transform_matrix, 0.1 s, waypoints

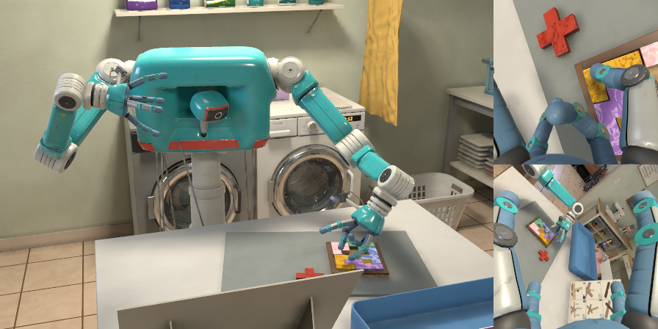R 428 -92 443, -7 98 -19, 99 8 8, 126, tips 0 -73 123, 72 0 123, 0 72 123, -72 0 123. L 525 373 74, 15 -58 -80, -97 -25 0, 42, tips 0 28 123, 97 0 107, 0 -28 123, 17 0 79. Camera 1769 74 765, -94 3 -34, 4 100 -1
right matrix: -0.099 0.993 -0.067 0.428 0.182 0.084 0.980 -0.092 0.978 0.085 -0.189 0.443; gripper: 0.126; thumb: 0.000 -0.073 0.123; index: 0.072 0.000 0.123; middle: 0.000 0.072 0.123; ring: -0.072 0.000 0.123
left matrix: 0.202 -0.967 0.154 0.525 -0.777 -0.254 -0.576 0.373 0.596 -0.004 -0.803 0.074; gripper: 0.042; thumb: 0.000 0.028 0.123; index: 0.097 0.000 0.107; middle: 0.000 -0.028 0.123; ring: 0.017 0.000 0.079

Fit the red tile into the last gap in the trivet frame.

right matrix: -0.100 0.993 -0.066 0.428 0.182 0.084 0.980 -0.092 0.978 0.086 -0.189 0.442
left matrix: 0.380 -0.882 0.278 0.530 -0.713 -0.471 -0.519 0.354 0.589 -0.001 -0.808 0.073; gripper: 0.043; ring: 0.017 0.000 0.080
